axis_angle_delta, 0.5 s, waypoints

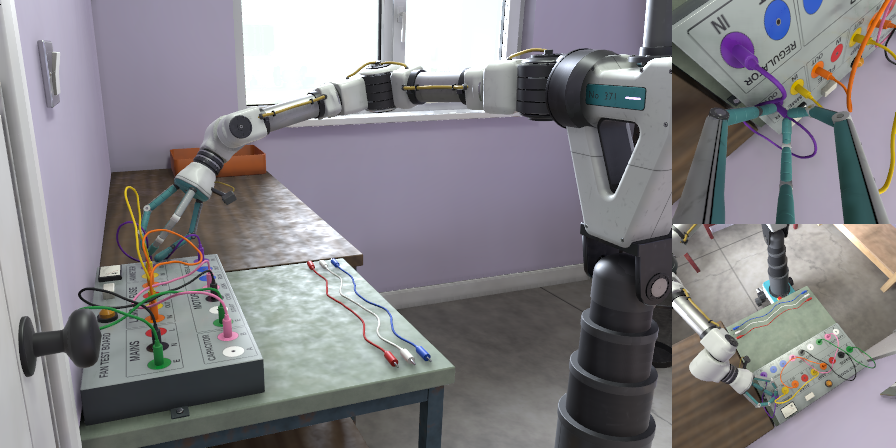R 757 -452 86, 60 34 -72, 62 37 69, 15, tips 0 -20 200, 8 8 197, -6 9 196. Base. Camera 767 720 474, -31 -91 -29, -95 32 -1

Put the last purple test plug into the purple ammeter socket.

position: -0.4 -0.3 -1.6; rotation: -0.20 0.98 0.06 1.1; gripper: 0.2; thumb: 0.0 0.1 0.0; index: -0.5 -0.4 -0.2; middle: 0.3 -0.5 -0.2
base: 0.0 0.0 0.0
